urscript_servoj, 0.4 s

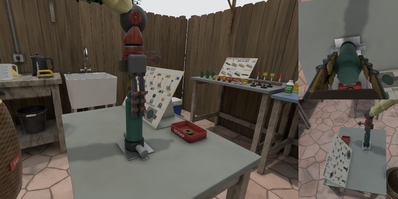R joints 3 13 33 91 0 42 168, 587 -28 158, 0 0 -100, -16 99 0, 57. Torso joints 244. Base. Camera 481 -540 338, 29 92 -27, 96 -29 2
servoj([0.0518, 0.2341, 0.5816, 1.5869, 0.0002, 0.7354, 2.9331])
rq_move(145)
set_torso([0.244])
set_base([0.000, 0.000, 0.0000])

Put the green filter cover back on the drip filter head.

servoj([0.0512, 0.2375, 0.5828, 1.5857, -0.0019, 0.7336, 2.8143])
rq_move(123)
